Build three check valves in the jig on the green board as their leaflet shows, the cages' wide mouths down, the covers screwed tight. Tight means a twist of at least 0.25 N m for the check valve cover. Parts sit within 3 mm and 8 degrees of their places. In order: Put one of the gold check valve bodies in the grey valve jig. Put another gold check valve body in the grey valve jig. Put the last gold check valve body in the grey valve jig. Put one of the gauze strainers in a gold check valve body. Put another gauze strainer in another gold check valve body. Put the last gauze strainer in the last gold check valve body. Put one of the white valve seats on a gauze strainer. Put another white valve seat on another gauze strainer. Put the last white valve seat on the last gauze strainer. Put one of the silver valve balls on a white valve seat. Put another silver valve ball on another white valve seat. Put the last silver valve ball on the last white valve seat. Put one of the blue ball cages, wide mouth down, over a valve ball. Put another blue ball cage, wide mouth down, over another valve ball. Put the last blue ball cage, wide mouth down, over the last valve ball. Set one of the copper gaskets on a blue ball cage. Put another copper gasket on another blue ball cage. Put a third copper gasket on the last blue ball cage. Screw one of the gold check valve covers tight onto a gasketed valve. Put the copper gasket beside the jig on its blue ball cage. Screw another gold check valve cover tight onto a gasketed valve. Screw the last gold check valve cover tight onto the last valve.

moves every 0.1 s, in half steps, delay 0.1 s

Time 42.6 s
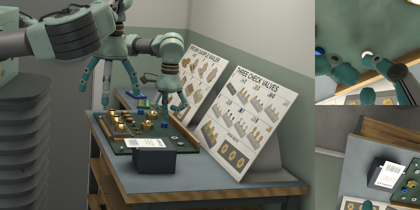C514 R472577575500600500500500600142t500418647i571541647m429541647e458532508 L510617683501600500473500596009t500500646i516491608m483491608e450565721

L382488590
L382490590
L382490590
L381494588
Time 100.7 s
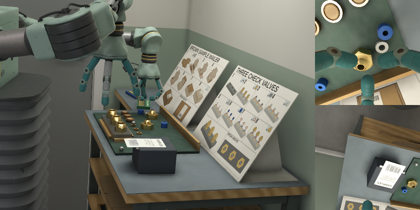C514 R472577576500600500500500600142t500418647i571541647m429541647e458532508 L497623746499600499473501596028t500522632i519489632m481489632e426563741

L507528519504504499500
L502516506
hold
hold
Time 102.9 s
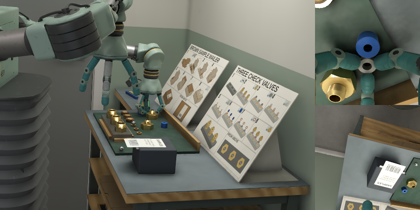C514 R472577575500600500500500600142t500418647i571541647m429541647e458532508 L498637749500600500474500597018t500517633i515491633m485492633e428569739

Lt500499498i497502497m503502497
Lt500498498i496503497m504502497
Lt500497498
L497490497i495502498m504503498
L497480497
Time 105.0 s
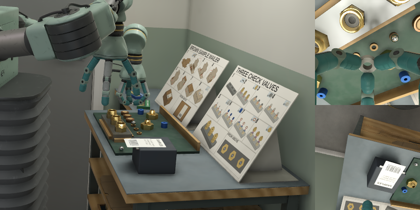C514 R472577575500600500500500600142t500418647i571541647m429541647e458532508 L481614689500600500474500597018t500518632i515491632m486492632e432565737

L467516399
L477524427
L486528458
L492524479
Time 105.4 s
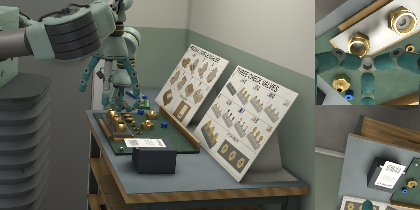C514 R472577575500600500500500600142t500418647i571541647m429541647e458532508 L476617674500600500474500597018t500518632i515491632m486492632e438569731

L496516493i496503497m504503498
hold
hold
hold
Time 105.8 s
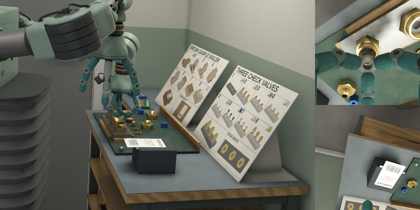C514 R472577575500600500500500600142t500418647i571541647m429541647e458532508 L476620672500600500474500597018t500518632i515492632m486492633e438571731

hold
L498504499
L498512499
L498518499
L498520499
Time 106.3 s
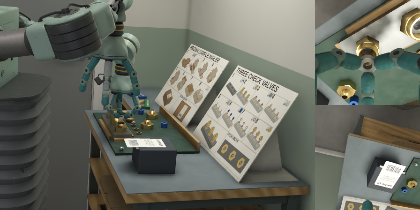C514 R472577575500600500500500600142t500418647i571541647m429541647e458532508 L476621672500600500474500597018t500518632i515492632m486492633e438572731

L498514499
hold
hold
hold
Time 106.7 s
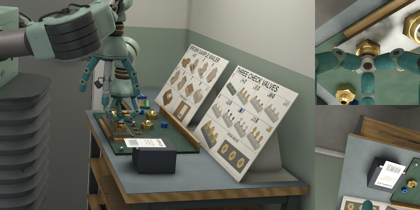C514 R472577575500600500500500600142t500418647i571541647m429541647e458532508 L476624672500600500474500597018t500518632i515492632m486492633e438573731

hold
L499500498
L499504498
L499506498
L498508501
hold
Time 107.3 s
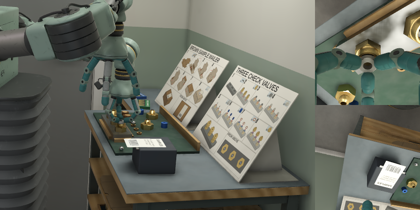C514 R472577575500600500500500600142t500418647i571541647m429541647e458532508 L476625672500600500474500597018t500518632i515492632m486492633e438574731

hold
L498498499
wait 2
Lt500498500i498502499m502502499
Lt500499500i499500500m501500500
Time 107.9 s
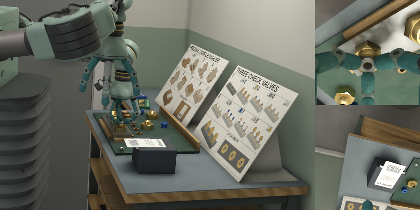C514 R472577575500600500500500600142t500418647i571541647m429541647e458532508 L476625672500600500474500597018t500518632i515492632m486492633e438574731

Lt500502500i501499500m499499500
L498496499t500503500i503498500m497498500
L498484499t500504500
L498472499t500502500m496498500
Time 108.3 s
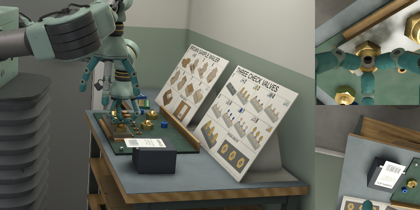C514 R472577575500600500500500600142t500418647i571541647m429541647e458532508 L476625672500600500474500597022t500520633i516490632m484491633e438574731

L498460501i502499500
L498456501m499499500
L498466501
L498478499
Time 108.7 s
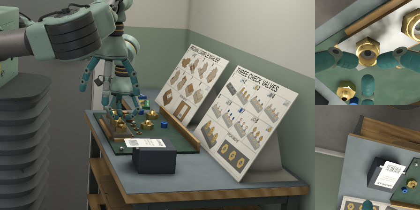C514 R472577575500600500500500600142t500418647i571541647m429541647e458532508 L476620672500600500474500597027t500521633i519489633m481490633e438571731

L498490499
hold
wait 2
Lt500507506i506497506m494496506
Lt500525514i522487514m478487514
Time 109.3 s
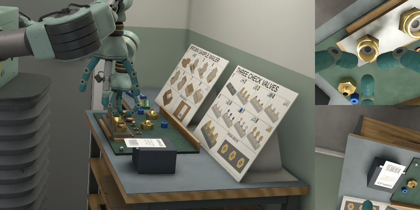C514 R472577575500600500500500600142t500418647i571541647m429541647e458532508 L476618672500600500474500597027t500522633i519489633m481489633e439570731

Lt500544515i537478515m462478515
Lt500548507i543475507m456475507
Lt500533501i529483501m471483501
Lt500519498i518490498m483490497
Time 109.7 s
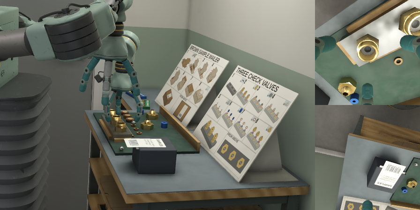C514 R472577575500600500500500600142t500418647i571541647m429541647e458532508 L476618672500600500474500597123t500570649i559465649m440465649e439570731

hold
Lt500503499
Lt500495500i497502500m503502500
L497496505t500487500i489506500m510506500
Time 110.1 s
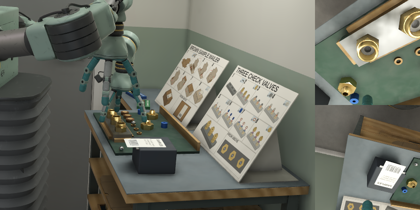C514 R472577575500600500500500600142t500418647i571541647m429541647e458532508 L476618672500600500474500597142t500581647i571459647m430459647e439570731

L494496510t500487499
L493496519t500491499i492505499m508505499
L491496526t500495499i492505499m509505499
L491494534t500496500i491505499m509505499
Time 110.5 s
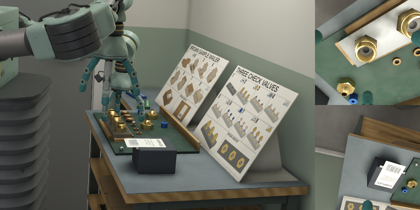C514 R472577575500600500500500600142t500418647i571541647m429541647e458532508 L475618674500600500474500597119t500567647i559466647m442466647e437570733

L489494541t500495500i490506500m510506500
L487494549t500494500i489506500m511506500
L484494554t500492500i489506500m511506500
L483492559t500492500i490506500m511506500
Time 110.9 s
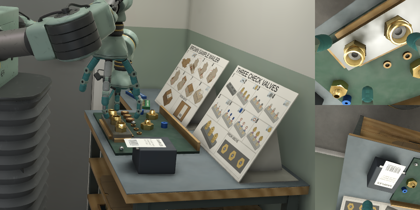C514 R472577575500600500500500600142t500418647i571541647m429541647e458532508 L474618681500600500474500597096t500560646i547473647m454473646e431568737

L484492561t500492500i490506500m510506500
L485492563t500492500i490506500m510506500
L485494563t500492500i490506500m510506500
L485494563t500489500i490506500m510506500
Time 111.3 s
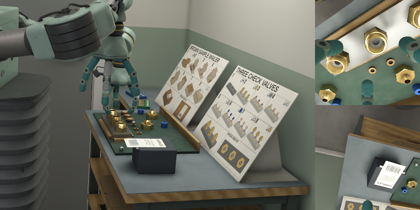C514 R472577575500600500500500600142t500418647i571541647m429541647e458532508 L472617690500600500474500597070t500550647i535480647m466480646e423566742

L483494563t500488500i490506500m510506500
L483494563t500488500i489506500m510506500
L483496563t500488500i495503500m504502500
L483496563t500488500i495503500m504503500
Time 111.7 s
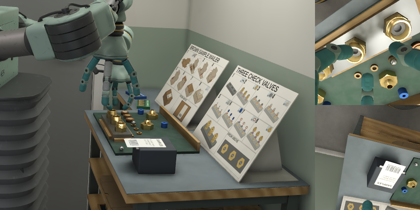C514 R472577575500600500500500600142t500418647i571541647m429541647e458532508 L469617700500600500474500597043t500536647i523487647m478487647e415564747

L485496563t500488500m503502500
L485496563t500498499i494503498m505503498
L485496563t500498500i499501500m501501500
L482496561t500498499i498501499m502501499
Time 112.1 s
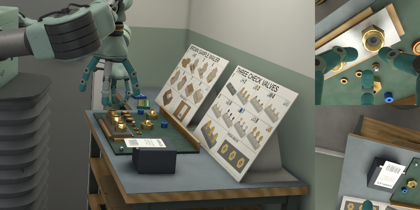C514 R472577576500600500500500600142t500418647i571541647m429541647e458532508 L467617710500600500474500597029t500526646i518489646m482490646e408561750

L482496561t500493499i495503498m505503498
L483498563t500501500i500500501m500499500
L482500561t500498499i497502499m503501499
L485502563t500500501i503498501m497498502
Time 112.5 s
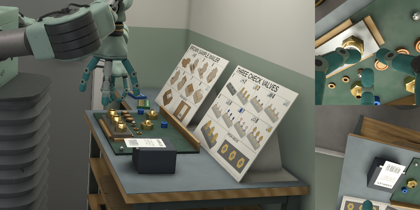C514 R472577576500600500500500600142t500418647i571541647m429541647e458532508 L465617720500600500474500597024t500523646i516491646m484490645e401559752

L485502563t500499501
L485504563i503498501
L482504561
L483508557
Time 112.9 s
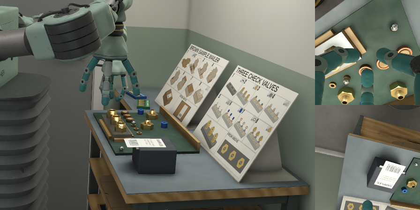C514 R472577576500600500500500600142t500418647i571541647m429541647e458532508 L463617730500600500474500597027t500522647i518489646m482489647e395557753

L484510552
L488514545
L489516536
L493520525
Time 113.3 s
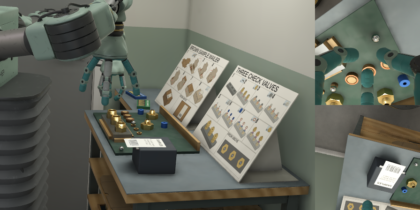C514 R472577576500600500500500600142t500418647i571541647m429541647e458532508 L461620739500600500474500597027t500522647i519489646m482489647e391555753

L496520514
L498516507
L498512501
L498506499
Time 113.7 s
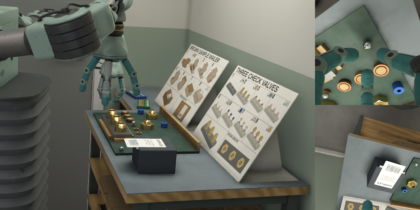C514 R472577576500600500500500600142t500418647i571541647m429541647e458532508 L460623741500600500474500597027t500522647i519489646m481489647e391556754

hold
hold
hold
L498516499
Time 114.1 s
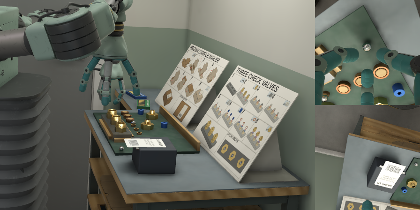C514 R472577575500600500500500600142t500418647i571541647m429541647e458532508 L460624741500600500474500597027t500522647i519489646m482489647e391556753

L496536499
L496552499
L496554499
L498542499
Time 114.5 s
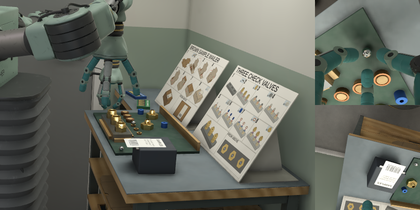C514 R472577575500600500500500600142t500418647i571541647m429541647e458532508 L460631741500600500474500597027t500522647i519489646m481489647e392557753

L497530497
L499516496
hold
hold
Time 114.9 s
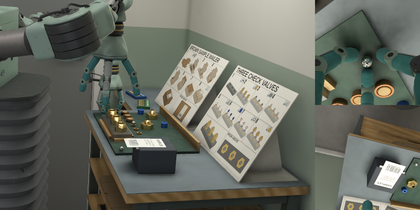C514 R472577576500600500500500600142t500418647i571541647m429541647e458532508 L460635741500600500474500597027t500522647i519489646m482489647e392558753

L498498499
hold
Lm499500500
Lt500496500i497502500m503502500
Lt500495500i496502500m504503500
Lt500495500i496502500
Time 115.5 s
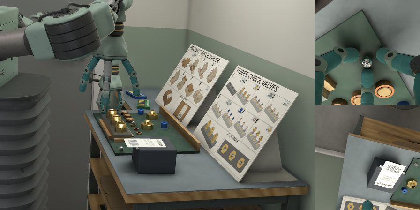C514 R472577575500600500500500600142t500418647i571541647m429541647e458532508 L460635741500600500474500597025t500521647i518490646m482490647e392558753

Lt500494500i496502500m505503500
Lt500494499i496502500m505502500
Lt500493499i496503500m505502500
Lt500493499i496503500m505503500
